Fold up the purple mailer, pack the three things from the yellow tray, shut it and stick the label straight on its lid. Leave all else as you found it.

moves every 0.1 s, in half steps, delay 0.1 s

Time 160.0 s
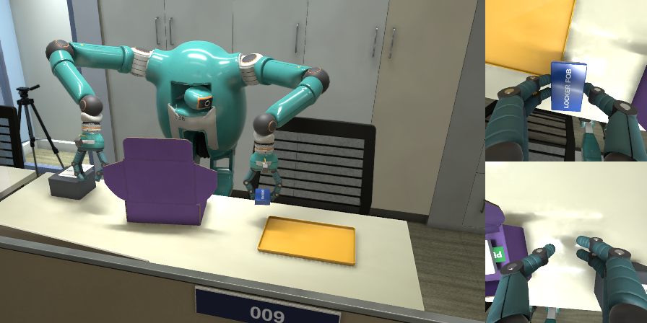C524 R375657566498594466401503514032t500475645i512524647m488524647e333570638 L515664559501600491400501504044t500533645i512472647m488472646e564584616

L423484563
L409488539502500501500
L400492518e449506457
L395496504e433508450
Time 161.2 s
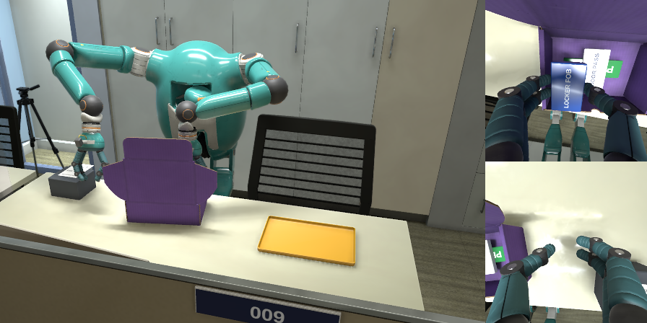C524 R375657566498594466401503514032t500475645i512524647m488524647e333570638 L453661568500600492400500504044t500533645i512472647m488472646e526589596

L420534493
L453568490
L482576491
L496558495
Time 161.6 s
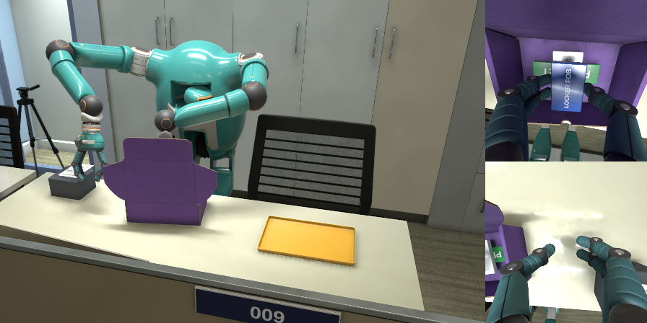C524 R375657566498594467401503514032t500475645i512524647m488524647e333570638 L438672567500600493400500504044t500533645i512472647m488472646e507597595

L500538497
L500524500
L500512500
hold
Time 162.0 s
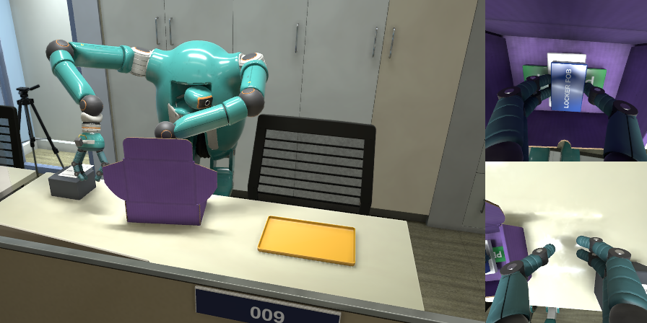C524 R375657566498594466401503514032t500475645i512524647m488524647e333570638 L438678566499600492400499504044t500533645i512472647m488472646e506600596

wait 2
Lt500491498i500507498m500507498
Lt500498500i500502500m500502500
Lt500501500i500499500m500499500
Lt500502500i500498500m500498500
Lt500503500i500496500m500496500
Lt500505500i500493500m500493500
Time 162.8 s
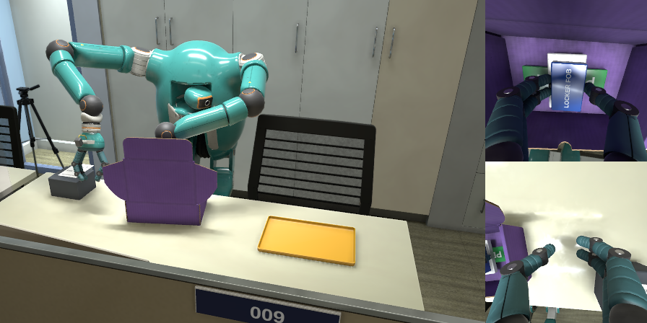C524 R375657566498594467401503514032t500475645i512524647m488524647e333570638 L438678566499600492400499504049t500536645i512470647m488469647e507600596

Lt500506500i500491500m500492500
Lt500503500i500493500m500493500
hold
hold
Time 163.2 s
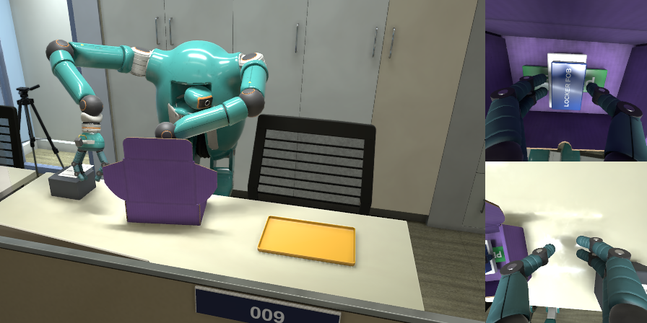C524 R375657566498594467401503514032t500475645i512524647m488524647e333570638 L438678566499600492400499504061t500540645i512462647m488462647e507600596

L500492500
L499464502
L498436509
L501424533
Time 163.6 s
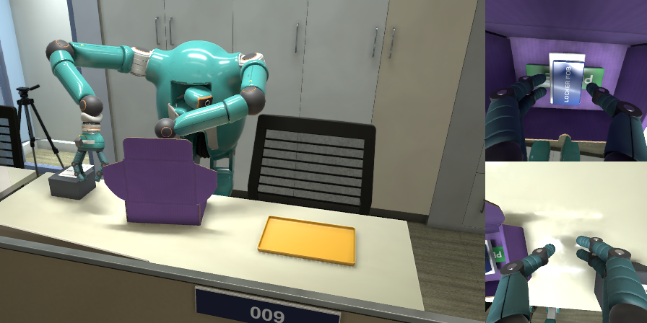C524 R375657566498594466401503514032t500475645i512524647m488524647e333570638 L438671567499600492400499504062t500540645i512461647m488461647e508596595

L504434548
L503462532
hold
hold
